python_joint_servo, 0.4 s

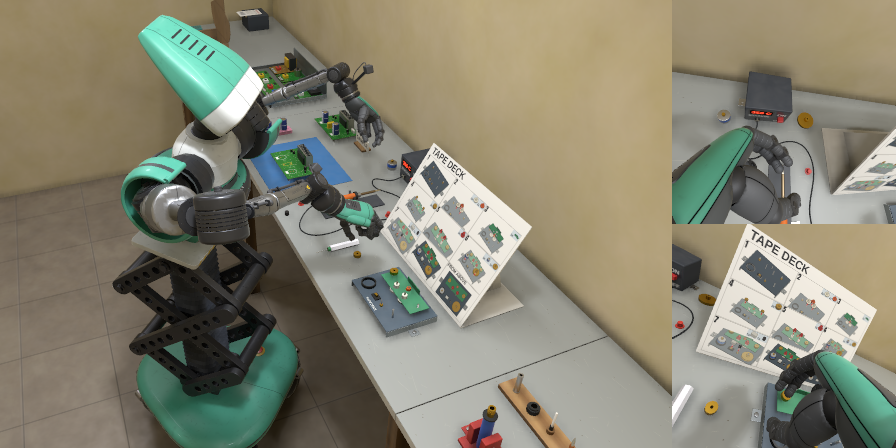R joints 131 33 -116 126 58 -47 87, 454 41 139, 7 17 -98, 89 44 14, 32, tips 15 23 124, 24 70 125, 6 70 125, -10 40 66, -21 39 60. L joints 139 127 -101 129 92 -83 82, 367 419 198, 33 -72 -61, -52 -68 52, 32, tips 15 -24 124, 24 -70 125, 6 -70 125, -10 -40 66, -21 -39 60. Torso joints 193. Base. Camera 782 -1163 1096, -25 76 -60, 95 32 2
right.servo_j([2.288, 0.569, -2.033, 2.194, 1.015, -0.818, 1.516])
right.gripper.move(0.032)
right.move_thumb(0.015, 0.023, 0.124)
right.move_index(0.024, 0.070, 0.125)
right.move_middle(0.006, 0.070, 0.125)
right.move_ring(-0.010, 0.040, 0.066)
right.move_little(-0.021, 0.039, 0.060)
left.servo_j([2.418, 2.215, -1.771, 2.243, 1.612, -1.446, 1.435])
left.gripper.move(0.032)
left.move_thumb(0.015, -0.024, 0.124)
left.move_index(0.024, -0.070, 0.125)
left.move_middle(0.006, -0.070, 0.125)
left.move_ring(-0.010, -0.040, 0.066)
left.move_little(-0.021, -0.039, 0.060)
torso.move(0.193)
base.move(0.000, 0.000, 0.000)

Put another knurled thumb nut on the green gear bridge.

right.servo_j([2.210, 0.291, -2.030, 2.034, 1.120, -0.782, 1.337])
right.move_thumb(0.015, 0.024, 0.124)
right.move_index(0.024, 0.070, 0.126)
right.move_little(-0.021, 0.039, 0.059)
left.servo_j([2.416, 2.231, -1.766, 2.230, 1.623, -1.443, 1.401])
left.move_thumb(0.015, -0.023, 0.124)
left.move_index(0.024, -0.071, 0.125)
left.move_little(-0.022, -0.039, 0.059)
torso.move(0.194)
